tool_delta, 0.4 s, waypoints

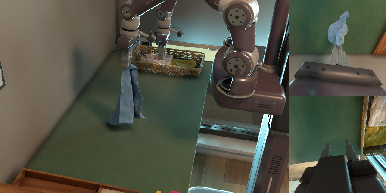R 102 779 1645, 0 100 1, 23 -1 97, 46. L -61 642 1273, -10 99 4, -42 0 -91, 3. Base. Camera 1744, 1 53 85, 100 -2 0

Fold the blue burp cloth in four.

R500500500 L504438486501500501497 B500500500
